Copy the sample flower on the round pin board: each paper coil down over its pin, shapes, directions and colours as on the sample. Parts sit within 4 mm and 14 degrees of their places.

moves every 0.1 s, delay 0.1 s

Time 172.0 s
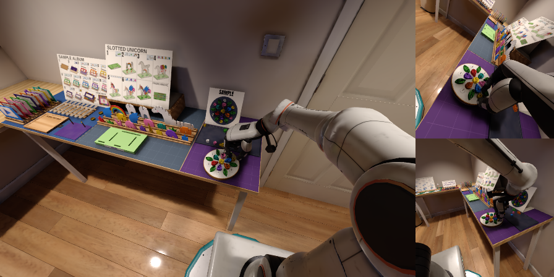C545 R537638359500600500410500543009t521545677i522587679m509562600r486558588l469557580e553530257

R500497499m499500503r499500503l501499503
R500495499t501499499i500501499m499500503l501500502
R500494499t501498499i500502499m500500503r500500503l500500502
R501495501t501499500i500501500m500500502
R501496506500498500500t500494500i499506500
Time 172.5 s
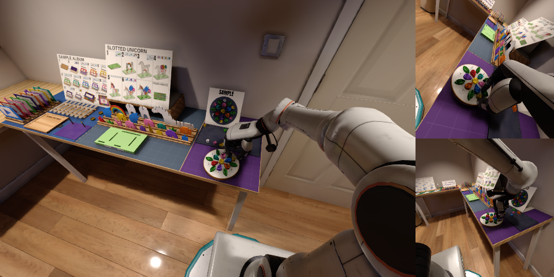C545 R537636359500600500410500543010t521544676i522589678m509562605r486558593l470555584e553530256

R501496513500497500500t500490500i499510500
R500497525500494500500
R500498535500491500500
R501499544500489500500
R501499548500489500500
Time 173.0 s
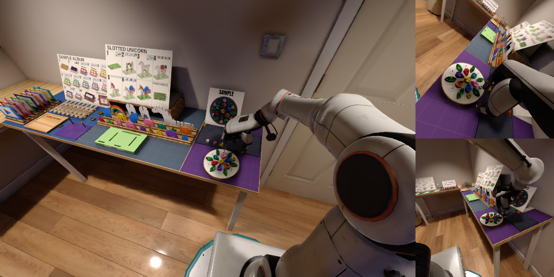C545 R537635372500600500405500532025t521534676i522599678m509562606r486558593l470555585e555533274

R501499551500488500500
R501500549501488500500
R501503543501490501500
R501506534501492501500
R501509522502495500500
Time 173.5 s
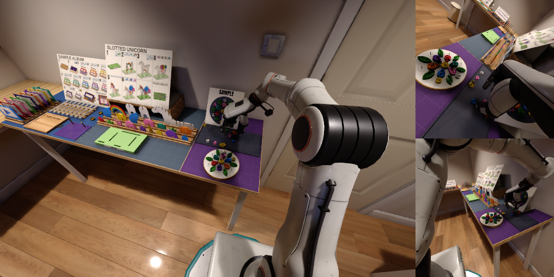C545 R537636397500600499401500512025t521534676i521599678m509562606r486558593l470555585e558547302

R500509513502497500500
R500506505
R501503501
R501501500
hold
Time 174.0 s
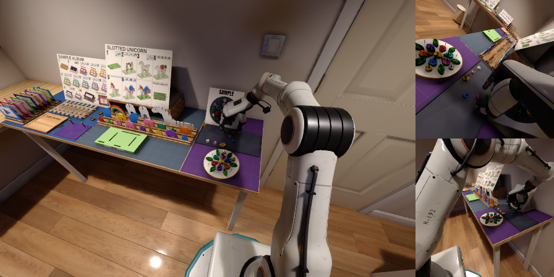C545 R537640403500600500400500507025t521534676i521599678m509562606r486558593l470555585e559550306

hold
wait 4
R501500499t500504500i500496500
R501501500
R501503500t500504500i500496500
R501506500t500503500i500495500
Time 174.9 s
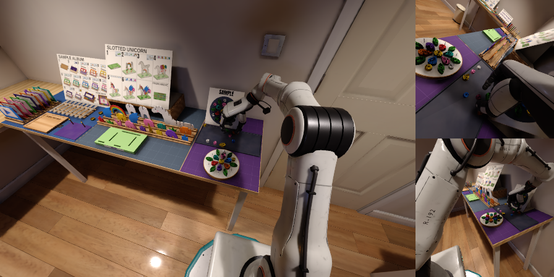C545 R537640403500600500400500508020t521537676i522596678m509562605r486558593l470555585e559551306

R501508499t500503500
R500509499t500503500i500496500
R500507499t500503500
R500504499i500497499m500500499l501500499
Rt499500500i499499500m500500501l501500500
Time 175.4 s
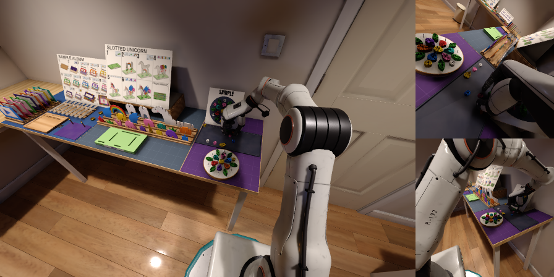C545 R537645403500600500400500508014t522542676i522591678m509562605r486558593l470555585e559552307

Rt500501500i500498500m500500499
Rt500502499i500497499m500500497r500500497l500501497
Rt500504500i500496500m499500500r500499501l500501500
Ri500497500m500500502l500500501
Ri500498501m500500502
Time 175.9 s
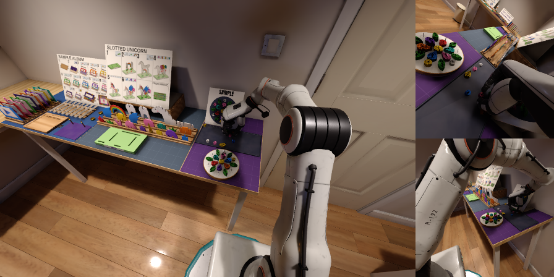C545 R537645403500600500400500508008t522545676i522586678m509562605r486557593l470556584e559552307

Rt500503500i500496500
Rt500504500i500496500
Ri501495500
Rt500504500i501495500
Rt500502499i500497499m500500499r500501499l500500499
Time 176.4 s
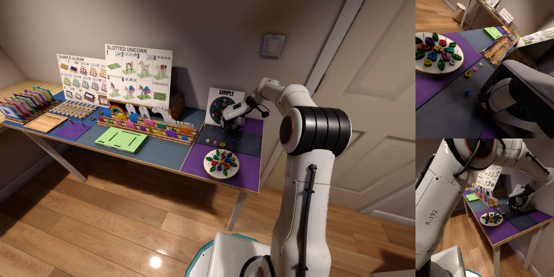C545 R537645403500600500400500508002t522548677i523582679m509562605r486557594l470555585e559552307

Rt500503499m500500496r500501497l500501497
Rm500499495r500500496l501500496
Rt500505499i500496499m500500495r500500496l501501496
Rm500500496r499500496l500501497
hold
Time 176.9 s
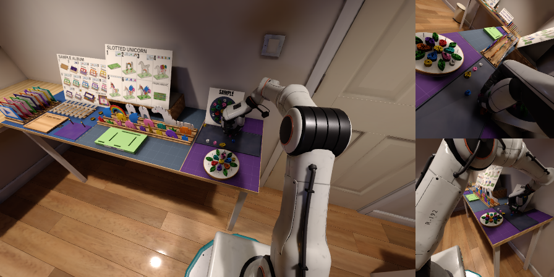C545 R537645403500600500400500508002t521549676i523581678m509562599r486557589l470557580e559552307

Ri501496499m500500498r500501498l500500498
hold
R500497499
R500494499
R501488499
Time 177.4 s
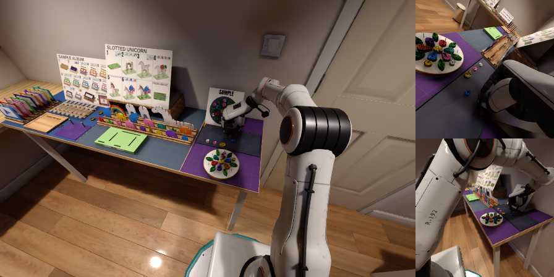C545 R537644403500600500400500508002t521549676i523581678m509562598r486558587l469557578e559551307

R501484497
R500481493
R499482487500499500500
R498487477
R498491468500498500500
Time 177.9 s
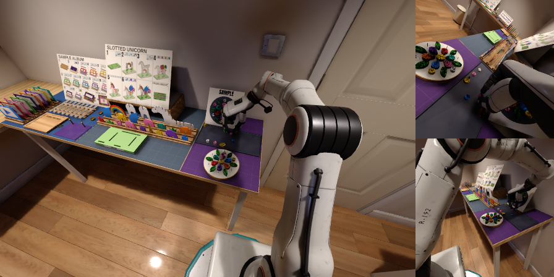C545 R537636398500600501400500507002t521549676i523581678m509562598r486558587l469557578e558546300

R497495460499498500500
R497498455499498500500
R496499453499497500500
R496499453499497500500
R496499453499498500500t502505499i500496499m500500499r499501499
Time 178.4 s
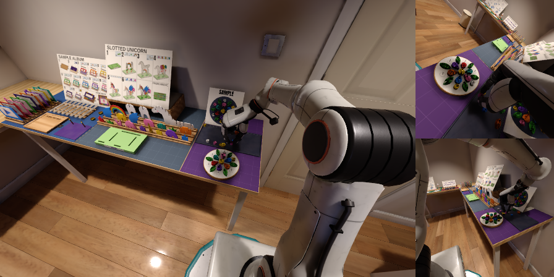C545 R535635375500600501400500502002t521549676i523581678m509562598r486558587l469557578e556536281

R497499453499498500500
R497499453499497500500
R496500455498497500500
R497501461498498500500
R498501469
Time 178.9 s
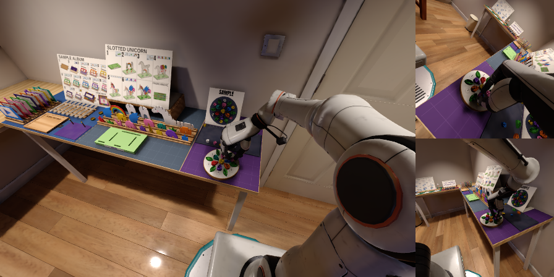C545 R533635351500600502400500499002t523549677i522581679m509562597r486559586l469557578e553530261

R499501479498499500500
R499501487
R499501494
R500501498t500504499
hold
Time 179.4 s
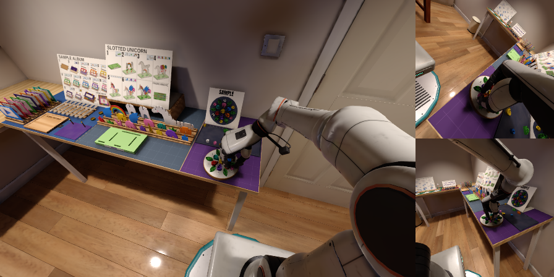C545 R532636345500600500400500498002t523549677i522581679m509562597r486559586l469557578e552530257

hold
hold
hold
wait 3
R500500499500497500500
R500500500500494500500
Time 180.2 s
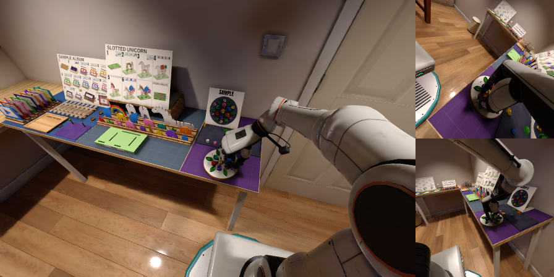C545 R532636345500600500400500496002t522549677i523581679m509562597r486559586l469557578e553530257

R500502500
R500503500t500503499i501497499
R500503499t500501500i500499500
R500502499t500499500i500501500
R500501499t500499500i499502500
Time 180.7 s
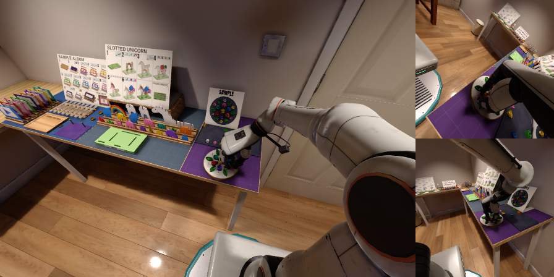C545 R532637345500600500400500492003t522548677i523582679m509562597r486559586l469557578e553530259

Rt500498500
Rt500498500i499503500
Rt500497500
Rt500499500i500504500m500500503r500500503l500500502
Rt500501500m500499505l501498504
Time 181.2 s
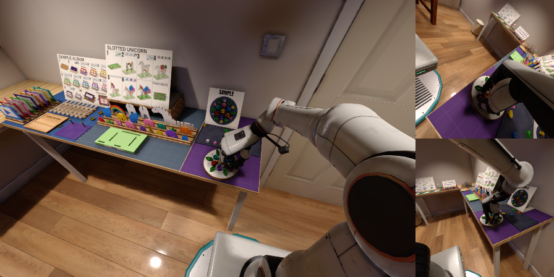C545 R532637345500600500400500492008t522545677i522585678m509562598r486559587l469557578e553530259

Rt500501500i500503500m500499505r500500503l501498504
R501498500t499499500i499504500m500500503r500500503l501499503
R501496500i499502500m500500503r500500503l501500502
R501495499t499495500i499505500l500500502
R501494500t500498500i500502500r500499502
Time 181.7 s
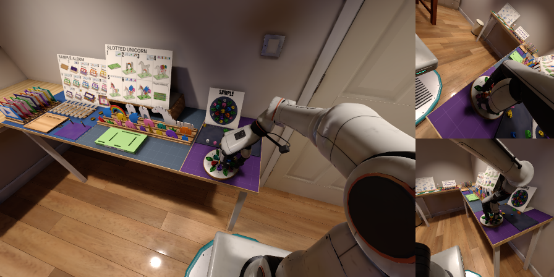C545 R532636345500600500400500492011t521543677i522589678m509562605r486558592l470555583e553530259

R499495504t500494500i499507500m499500501
R496497511500499500500t501492500i500509500r500499502l501501501
R492498520t500493500
R490499528t500496500i500504500
R488499534
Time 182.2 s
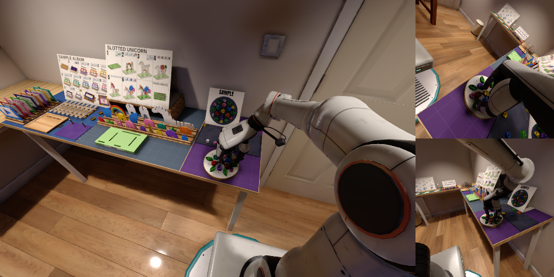C545 R529635353500600499400500491025t521534677i522599678m508562606r486557594l470556585e553531266

R486499539
R485499541
R485499541502499501500
R486499541
R486499539
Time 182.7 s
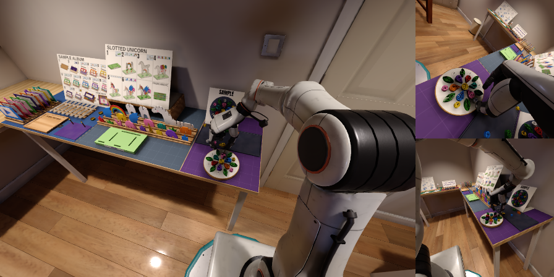C545 R521635375500600499400500490025t521534677i522599678m508562606r486557594l470556585e552538286

R488502534
R490506527
R494509517
R497509510
R500506504501500500500
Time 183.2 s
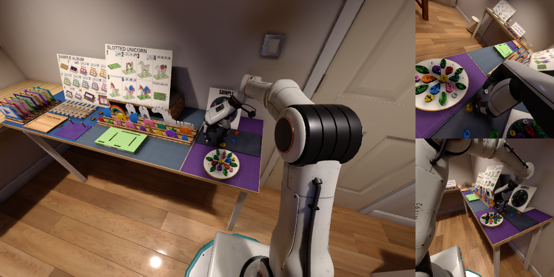C545 R516639388500600499400500490025t521534677i522599678m508562606r486557594l470556585e551544298

R500503501
hold
R501500499
hold
hold
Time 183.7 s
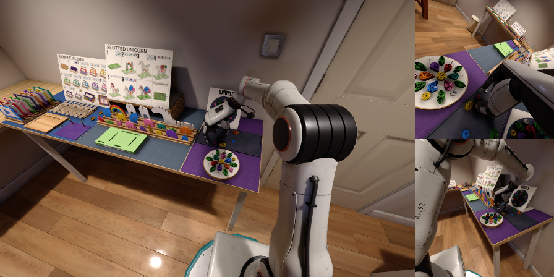C545 R516640389500600500400500490025t521534677i522599678m508562606r486557594l470556585e550545298

hold
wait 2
R500500499500497500500t500507500i499494500
R500501500500494500500
R500503500t500506500i500494500
R500505499t500502499i500496499r500500499
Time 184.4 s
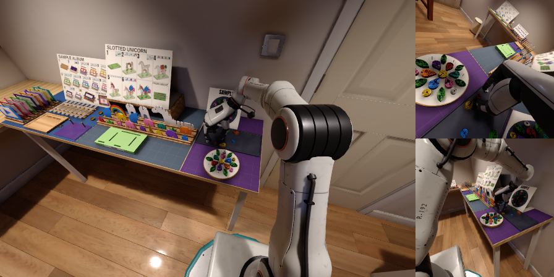C545 R516641389500600500401500485016t521541677i522594679m508561605r486557594l470556585e550546300

R500508498t500504499i500495499m500500497r500500497l500500497
R501510499t500500499i500498500m500501500r500500499l500500499
R501507499t500502500i501497500m500500498r500500498l500500499
R501504499i501497499m500500497r500501497l501501498
Rt500502500m500500496r500500496l501501496
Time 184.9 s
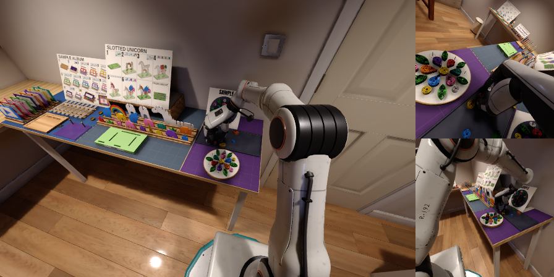C545 R516645389500600499401500485010t522543676i523589678m509562602r486557591l470556583e550547301

Rt500499500i500501500m499500503r500500503l500499502
Rt500501501i500501501l500499504
Rt500503501i500499501
Rr500500501
Rt500506500i500495500
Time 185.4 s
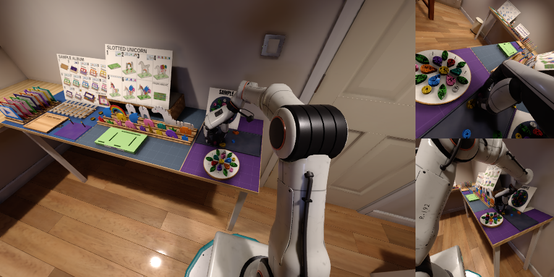C545 R516645389500600500401500485007t522546677i523587678m508561605r486557594l470556585e550547301

Rt499506500i500495500
Rt499506500i500495500
Rt500501499i500499499
Rt501504498i501496498m500500498r500500498l501500498
Ri500496498m501500496r500500496l501500496
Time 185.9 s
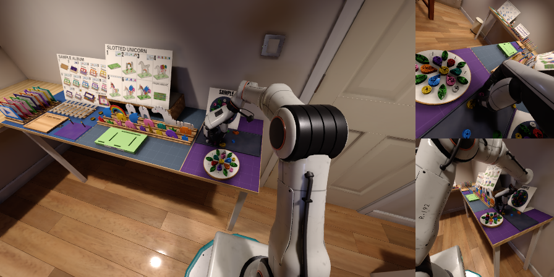C545 R516645389500600500401500485002t521550677i524584678m508562605r486557593l470556584e550547301

Rm501500495r500500496
Rm501500495r500500496l500501497
hold
Ri500497500m500500497r500501497l500501497
hold
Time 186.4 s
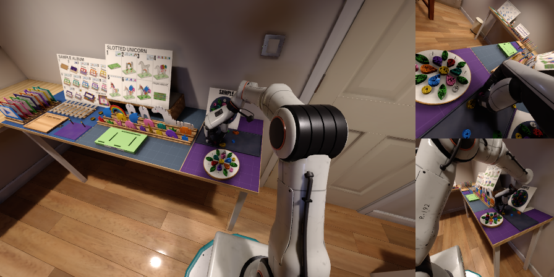C545 R516645389500600500401500485002t522550676i523584678m509562598r486557588l470557579e550547301

R500496499
R500493499
R501488499
R501484498
R500482495501501500500
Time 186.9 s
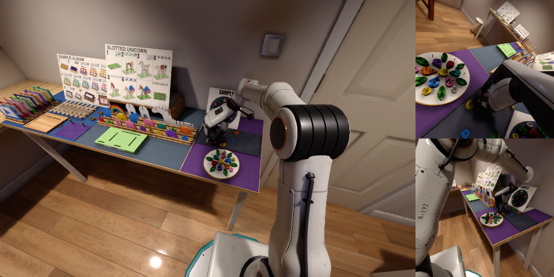C545 R516641389500600500401500485001t522550676i523584678m509562597r486558586l469557578e550546300

R498483489500504500500
R497486482500508501500
R496491475500510501500
R495495469500513500500
R494498466500514500500
